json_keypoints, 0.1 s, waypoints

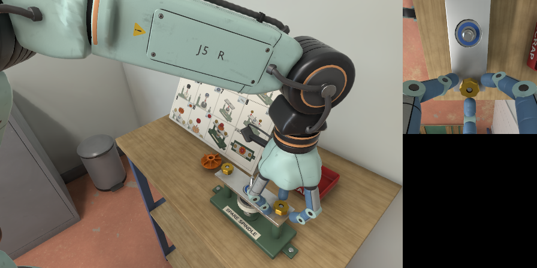R 441 -269 114, -1 0 -100, 85 -52 -1, 36, tips 0 -26 147, 22 13 147, -23 13 147. Base. Camera 183 -404 486, 47 65 -59, 77 -63 -9
{"arm": {"points": [442.3, -270.0, 234.1, 417.5, -254.8, 114.3, 465.5, -284.0, 113.8], "thumb": [0.0, -25.9, 146.7], "index": [22.4, 13.1, 146.6], "middle": [-22.9, 13.2, 146.6]}, "base": [0.0, 0.0, 0.000]}

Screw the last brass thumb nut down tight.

{"arm": {"points": [441.2, -271.2, 234.5, 412.7, -269.5, 114.6, 468.8, -270.6, 114.4], "thumb": [0.0, -25.8, 146.8], "index": [22.0, 12.8, 146.6], "middle": [-23.0, 13.0, 146.5]}, "base": [0.4, 0.6, -0.001]}
